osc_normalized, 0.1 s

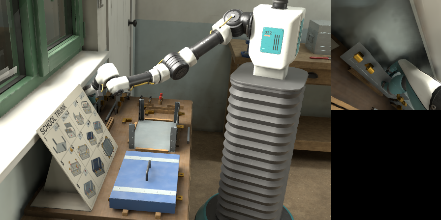R 445 -692 114, -32 -12 -94, 35 -94 0, 0, tips 15 41 123, 24 52 125, 6 53 124, -10 38 59, -21 38 54. Base. Camera 1725 233 765, -85 -37 -38, -41 91 4

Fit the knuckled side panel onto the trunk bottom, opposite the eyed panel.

[-0.007, 0.033, 0.006, 0.030, 0.015, 0.075, 1.00, 0.000, 0.000, 0.000, 0.000, 0.000, 0.000, 0.000, 0.000, 0.000, 0.000, 0.000, 0.000, 0.000, 0.000, 0.000, 0.000, 0.000, 0.000]
